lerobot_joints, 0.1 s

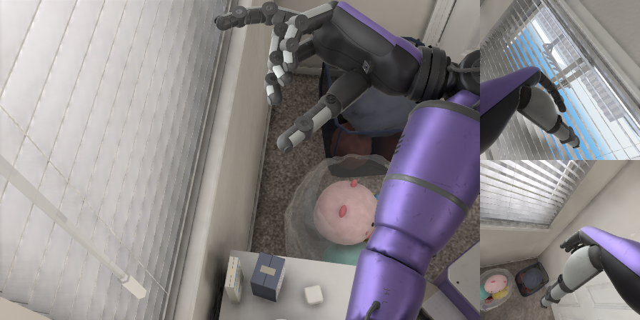R joints 128 11 -86 92 -90 94 -99, 661 63 1553, 0 0 -100, 100 0 0, 168, tips 26 -19 216, 37 182 218, 7 183 219, -22 184 213, -49 181 180. L joints 49 57 -59 131 -27 -107 -9, 699 619 1340, 19 98 3, -98 19 -7, 131, tips 26 19 216, 35 -63 192, 7 -214 214, -17 -62 177, -36 -69 167. Torso joints 627. Camera 305 889 2038, 40 -21 -89, -59 -80 -7
{"right_j1.pos": 127.8, "right_j2.pos": 10.7, "right_j3.pos": -86.2, "right_j4.pos": 91.7, "right_j5.pos": -90.4, "right_j6.pos": 93.9, "right_j7.pos": -99.1, "right_grip.pos": 100, "right_thumb_x.pos": 26.2, "right_thumb_y.pos": -18.5, "right_thumb_z.pos": 216.2, "right_index_x.pos": 36.9, "right_index_y.pos": 182.3, "right_index_z.pos": 218.3, "right_middle_x.pos": 6.9, "right_middle_y.pos": 183.1, "right_middle_z.pos": 219.3, "right_ring_x.pos": -21.9, "right_ring_y.pos": 183.8, "right_ring_z.pos": 212.8, "right_little_x.pos": -49.1, "right_little_y.pos": 180.7, "right_little_z.pos": 180.0, "left_j1.pos": 49.4, "left_j2.pos": 57.3, "left_j3.pos": -58.7, "left_j4.pos": 131.0, "left_j5.pos": -27.1, "left_j6.pos": -107.3, "left_j7.pos": -9.2, "left_grip.pos": 78, "left_thumb_x.pos": 26.4, "left_thumb_y.pos": 18.7, "left_thumb_z.pos": 216.1, "left_index_x.pos": 35.0, "left_index_y.pos": -63.4, "left_index_z.pos": 191.6, "left_middle_x.pos": 6.8, "left_middle_y.pos": -214.2, "left_middle_z.pos": 214.1, "left_ring_x.pos": -16.9, "left_ring_y.pos": -62.4, "left_ring_z.pos": 177.4, "left_little_x.pos": -36.4, "left_little_y.pos": -68.9, "left_little_z.pos": 166.6, "t1.pos": 627.1}

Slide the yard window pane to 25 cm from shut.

{"right_j1.pos": 127.8, "right_j2.pos": 10.7, "right_j3.pos": -86.2, "right_j4.pos": 91.6, "right_j5.pos": -90.3, "right_j6.pos": 93.9, "right_j7.pos": -99.1, "right_grip.pos": 100, "right_thumb_x.pos": 26.1, "right_thumb_y.pos": -18.5, "right_thumb_z.pos": 216.2, "right_index_x.pos": 36.9, "right_index_y.pos": 182.3, "right_index_z.pos": 218.3, "right_middle_x.pos": 6.9, "right_middle_y.pos": 183.1, "right_middle_z.pos": 219.3, "right_ring_x.pos": -22.0, "right_ring_y.pos": 183.8, "right_ring_z.pos": 212.8, "right_little_x.pos": -49.1, "right_little_y.pos": 180.7, "right_little_z.pos": 180.1, "left_j1.pos": 49.1, "left_j2.pos": 56.9, "left_j3.pos": -60.7, "left_j4.pos": 129.5, "left_j5.pos": -30.2, "left_j6.pos": -105.8, "left_j7.pos": -10.1, "left_grip.pos": 78, "left_thumb_x.pos": 26.4, "left_thumb_y.pos": 18.7, "left_thumb_z.pos": 216.2, "left_index_x.pos": 34.9, "left_index_y.pos": -62.0, "left_index_z.pos": 188.6, "left_middle_x.pos": 6.8, "left_middle_y.pos": -214.2, "left_middle_z.pos": 214.1, "left_ring_x.pos": -17.3, "left_ring_y.pos": -63.0, "left_ring_z.pos": 177.5, "left_little_x.pos": -33.4, "left_little_y.pos": -67.9, "left_little_z.pos": 163.6, "t1.pos": 627.2}
